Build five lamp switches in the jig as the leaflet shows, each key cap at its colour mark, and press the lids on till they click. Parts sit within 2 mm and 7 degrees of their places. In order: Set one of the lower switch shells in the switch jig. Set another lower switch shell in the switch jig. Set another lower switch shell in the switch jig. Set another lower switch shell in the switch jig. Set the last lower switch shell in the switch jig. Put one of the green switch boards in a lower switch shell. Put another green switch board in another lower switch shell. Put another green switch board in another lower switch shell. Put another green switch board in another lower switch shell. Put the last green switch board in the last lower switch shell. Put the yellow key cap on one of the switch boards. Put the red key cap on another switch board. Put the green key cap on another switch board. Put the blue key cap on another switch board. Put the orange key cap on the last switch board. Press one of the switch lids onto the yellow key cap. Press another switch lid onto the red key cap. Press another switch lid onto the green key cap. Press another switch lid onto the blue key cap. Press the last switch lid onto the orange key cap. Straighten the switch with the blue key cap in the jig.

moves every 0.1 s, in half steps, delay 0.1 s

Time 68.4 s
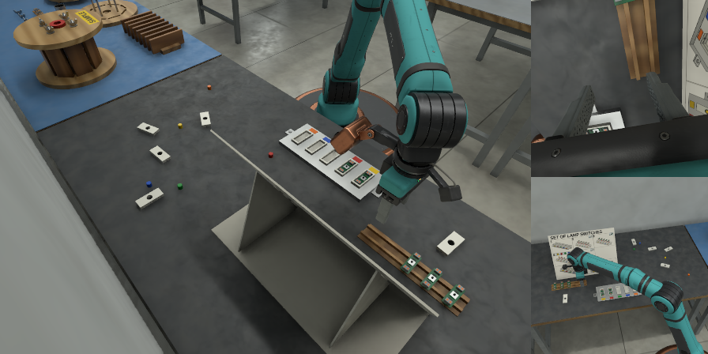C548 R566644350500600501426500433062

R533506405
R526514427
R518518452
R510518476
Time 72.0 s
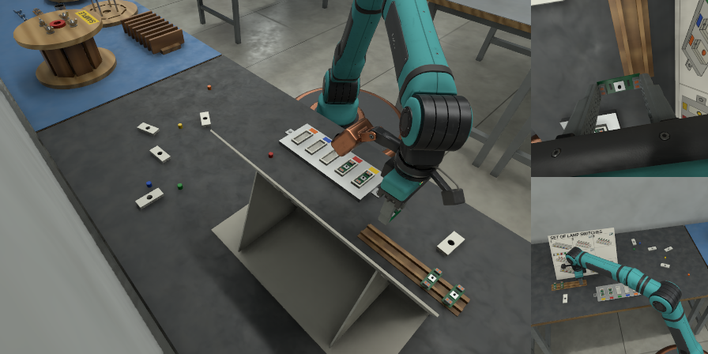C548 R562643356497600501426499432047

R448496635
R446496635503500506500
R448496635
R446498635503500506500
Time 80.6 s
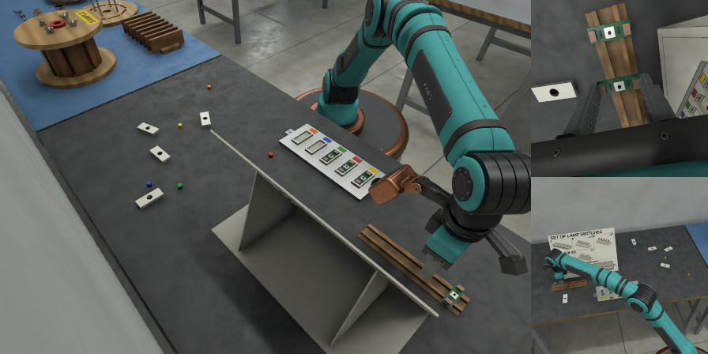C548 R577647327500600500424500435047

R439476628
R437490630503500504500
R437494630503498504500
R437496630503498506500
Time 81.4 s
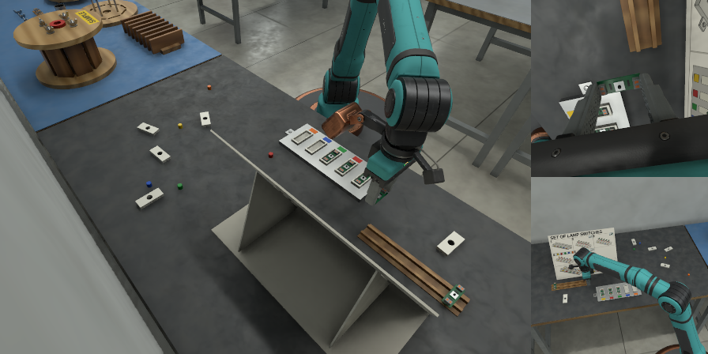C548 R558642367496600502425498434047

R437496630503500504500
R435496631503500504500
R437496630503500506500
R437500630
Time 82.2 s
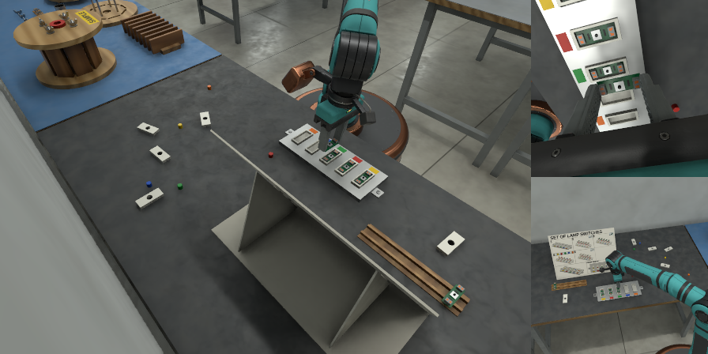C548 R537643408493600503425496433047

R476544549502500502500
R490540524
R496528511
R499514506
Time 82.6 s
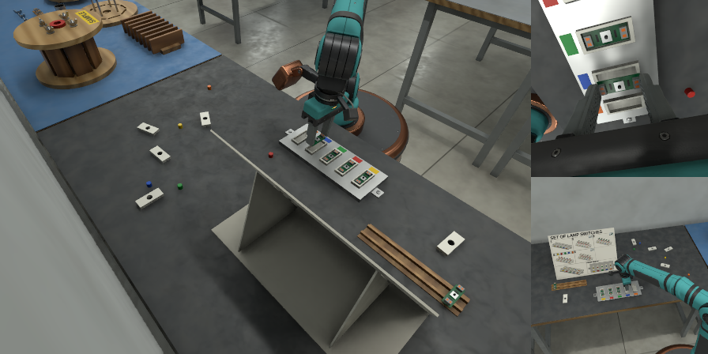C548 R532650418492600504426496433047

hold
hold
hold
R500504502
R502510502
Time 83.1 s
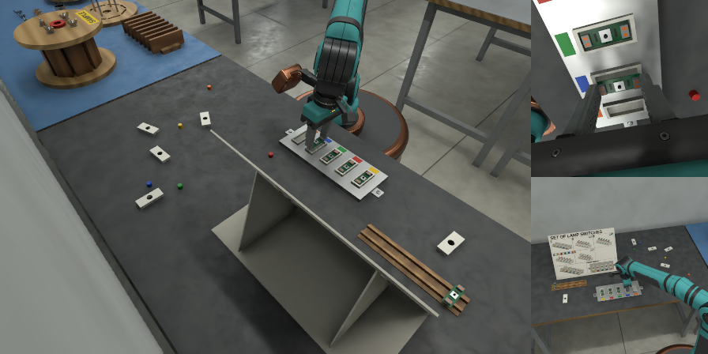C548 R532652418492600504426496433047

R502512502
hold
R504502501
R504500501
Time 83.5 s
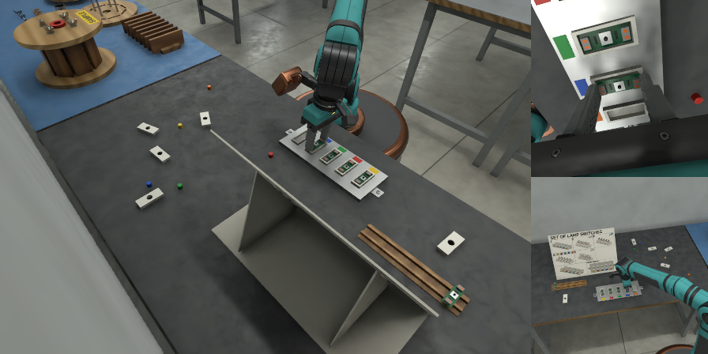C548 R532654418491600504426496433047

R504502501497500494500
R501504504494500487500
R499506504493500485500
R498504502494500487500
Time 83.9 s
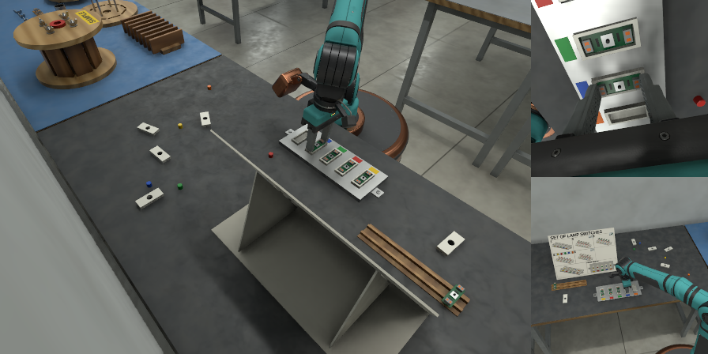C548 R532655418495600502425498433047

R500502502
hold
hold
hold
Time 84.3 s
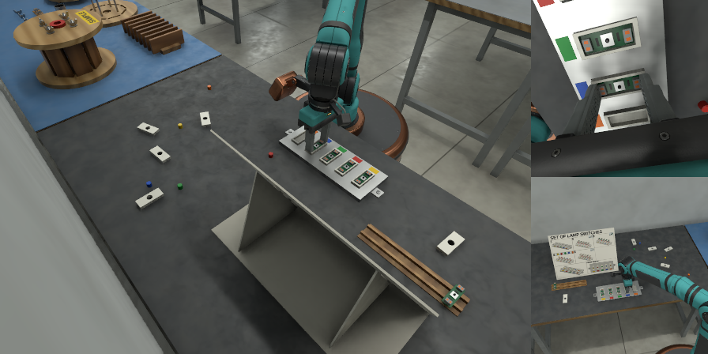C548 R532656418500600500425500433047

R500498502500500500511
hold
hold
hold
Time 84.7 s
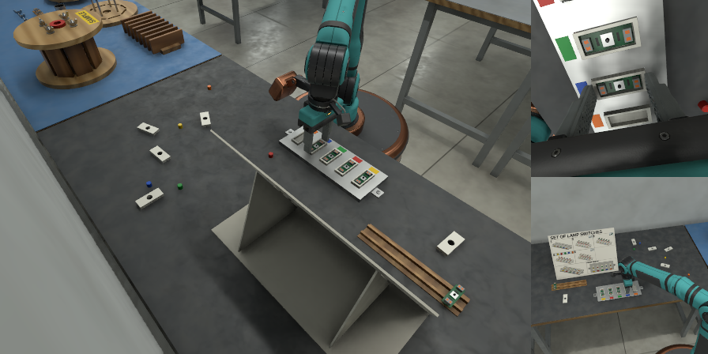C548 R532656418500600500425500433058

R500492502
R500480502
R504460497
R508440486
R522432462498500500504
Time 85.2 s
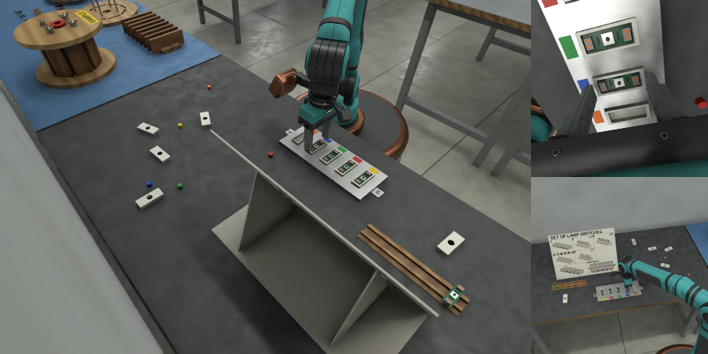C548 R533652418500600500425500433058

R537436431500502500500
R553452404
R562472386
R565486381
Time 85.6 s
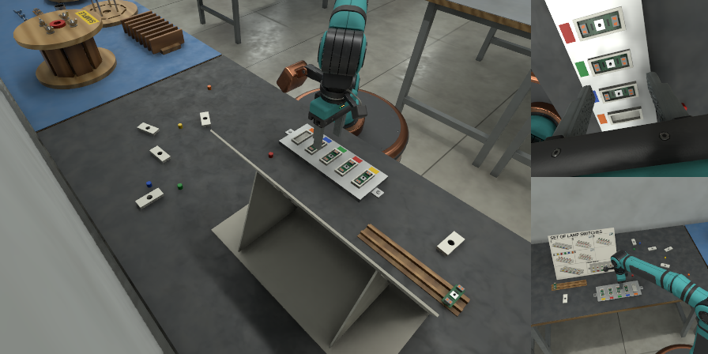C548 R538643407499600501425500434062

R567494379498502498500
R567496379
R567496379498502498500
R564498377498502500500
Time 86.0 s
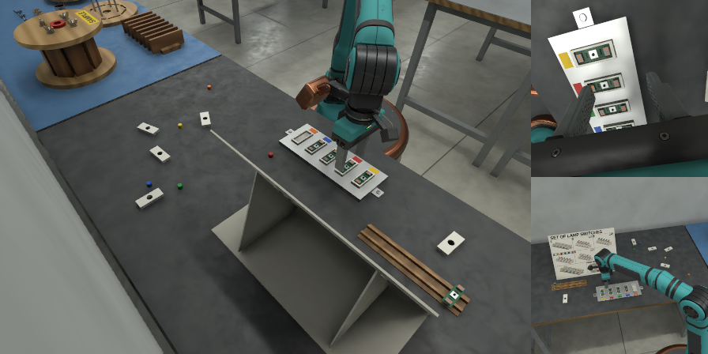C548 R549642387500600500424500435062

R567498379
R567498379500502500500
R567498379500502498500
R566498377
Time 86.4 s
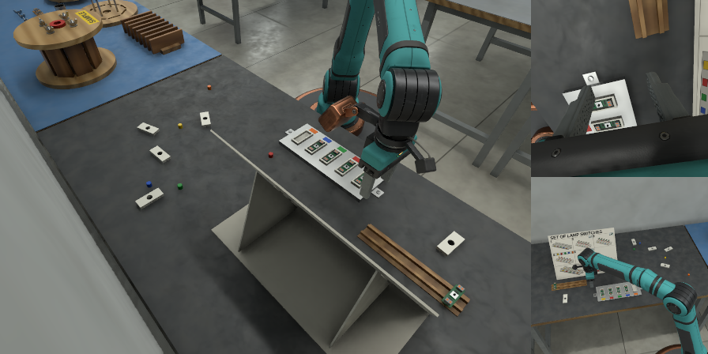C548 R559642367499600501423500436062

R564498377498502498500
R567496379
R567496379498502500500
R567498379498502500500
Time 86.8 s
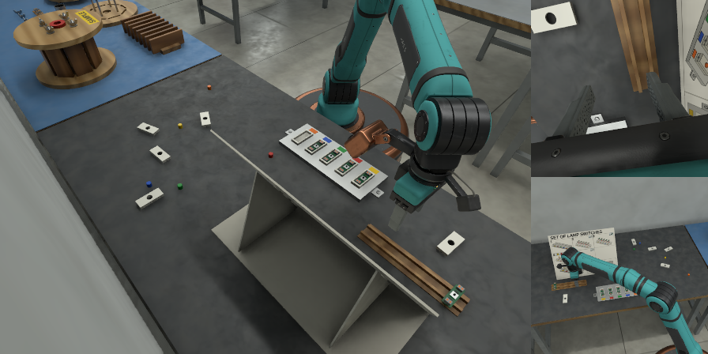C548 R570642347500600501423500436062

R566498377
R561502384498502498500
R559506393
R548514413498502498500
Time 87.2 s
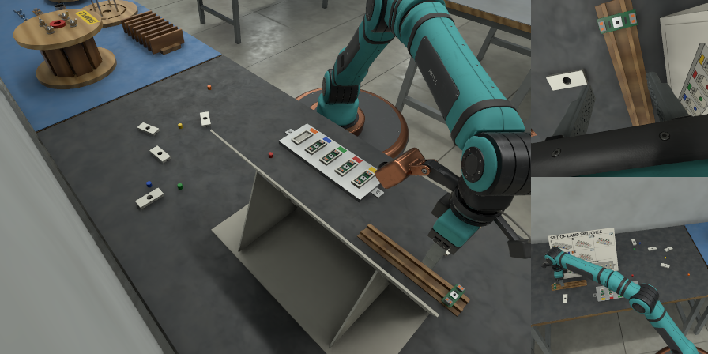C548 R581642327499600500422500437062

R536524435
R524526459500502500500
R513524480
R505516493
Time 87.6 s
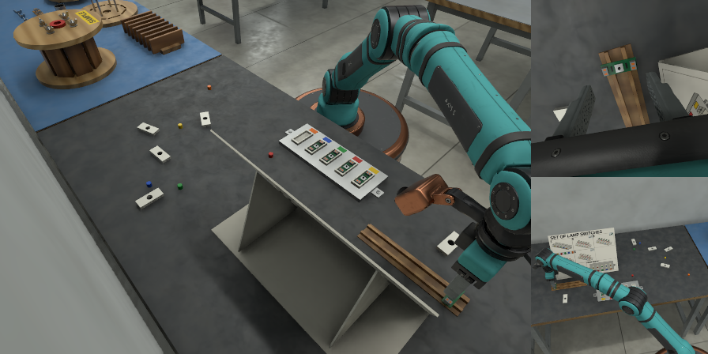C548 R586646316500600500422500438062

R500508500
hold
hold
hold
R500506502
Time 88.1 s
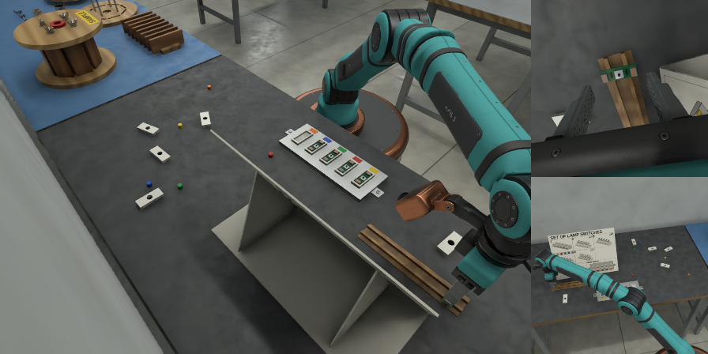C548 R587648316500600500421500438062

R500514502
R500526502498498500500
R501530504
R501530504
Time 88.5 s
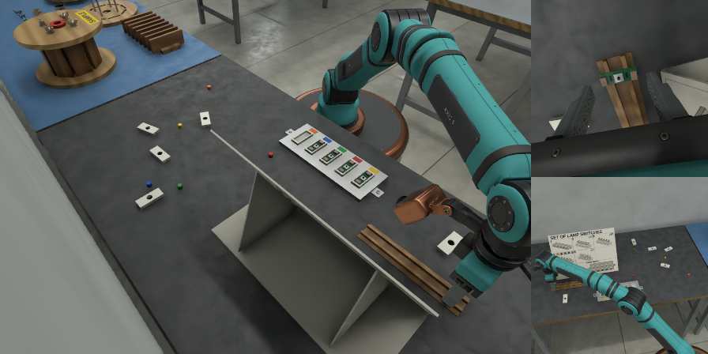C548 R587652316500600500422500438062

R501524504
R500518502
R500510502
hold
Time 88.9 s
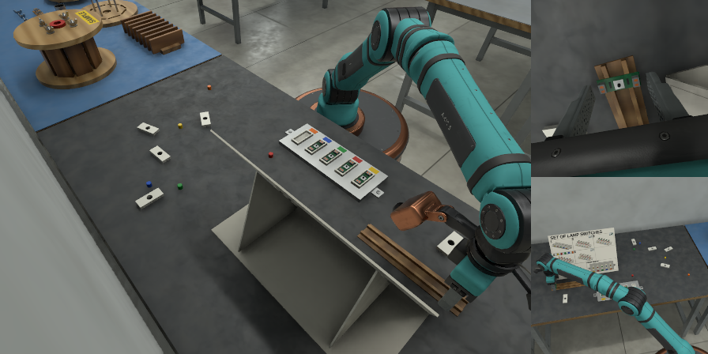C548 R587656316500600500422499437062

hold
hold
R500496502500500500480
hold
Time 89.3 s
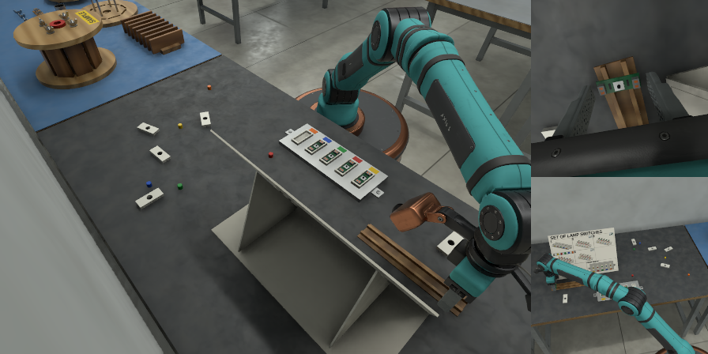C548 R587656316500600500422499437060

hold
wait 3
R501484504
R501470506
R496446513
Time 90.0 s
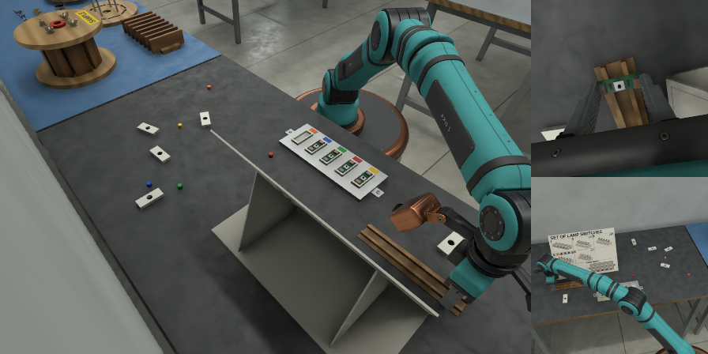C548 R587656316500600500422500437047

R487430529
R469428558
R452436589502498502500
R440454612
